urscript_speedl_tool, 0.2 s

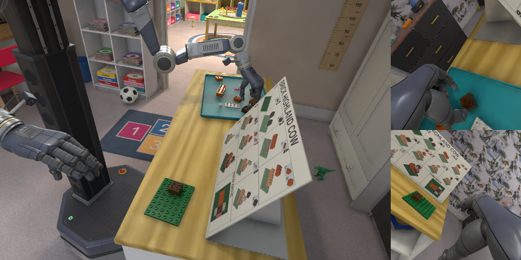R -241 384 334, 42 90 -14, 89 -44 -14, 96, tips 15 -12 123, 21 106 124, 4 106 125, -13 107 122, -28 104 102. L 258 469 844, 0 100 0, -75 0 66, 27, tips 15 -18 124, 15 -76 126, 6 -43 74, -10 -40 66, -22 -39 59. Base. Camera 1311, 3 61 80, 100 -6 0

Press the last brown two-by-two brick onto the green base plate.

speedl(in_tool([0.000, 0.000, 0.000, 0.00, 0.00, 0.00]), a=5) # right
rq_move(0) # right
set_thumb([0.000, 0.000, 0.000]) # right
set_index([0.000, 0.000, 0.000]) # right
set_middle([0.000, 0.000, 0.000]) # right
set_ring([0.000, 0.000, 0.000]) # right
set_little([0.000, 0.000, 0.000]) # right
speedl(in_tool([-0.001, -0.001, 0.054, 0.00, 0.00, 0.00]), a=5) # left
rq_move(183) # left
set_thumb([0.000, 0.000, 0.000]) # left
set_index([0.000, 0.000, 0.000]) # left
set_middle([0.000, 0.000, 0.000]) # left
set_ring([0.000, 0.000, 0.000]) # left
set_little([0.000, 0.000, 0.000]) # left
set_base([0.000, 0.000, 0.00])
